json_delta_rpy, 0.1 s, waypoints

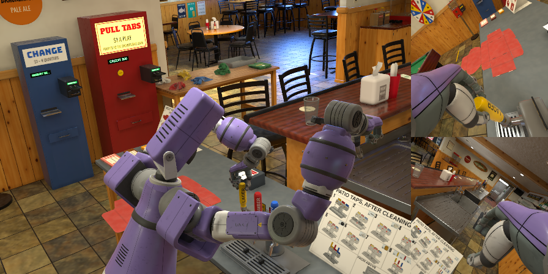R 452 -453 657, 35 7 -93, 93 12 36, 47, tips 15 16 125, 24 77 125, 6 77 125, -10 40 66. L 460 105 310, 0 -1 -100, 28 -96 1, 23, tips 15 -26 124, 24 -64 125, 6 -63 125, -10 -40 64. Base. Camera -504 -1070 1143, 52 77 -37, 80 -59 -8

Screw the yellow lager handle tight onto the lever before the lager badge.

{"right": {"position": {"x": 0.0, "y": 0.5, "z": -0.4}, "rotation": {"roll": -0.1, "pitch": 0.3, "yaw": -0.5}, "thumb": {"thumb_x": 0.2, "thumb_y": -0.4, "thumb_z": 0.0}, "index": {"index_x": 0.0, "index_y": 0.1, "index_z": 0.0}, "middle": {"middle_x": 0.0, "middle_y": 0.5, "middle_z": 0.0}, "ring": {"ring_x": 0.0, "ring_y": 0.0, "ring_z": 0.1}}, "left": {"position": {"x": 1.8, "y": 0.8, "z": -0.1}, "rotation": {"roll": -0.1, "pitch": -0.2, "yaw": -43.3}, "grip": 0.08, "thumb": {"thumb_x": 1.1, "thumb_y": -21.7, "thumb_z": -6.5}, "index": {"index_x": -1.8, "index_y": 10.5, "index_z": -3.5}, "middle": {"middle_x": 0.1, "middle_y": 9.5, "middle_z": -4.1}, "ring": {"ring_x": 0.0, "ring_y": 0.0, "ring_z": -2.9}}, "base": {"forward": 0.2, "left": 0.4, "turn_left": 0.0}}
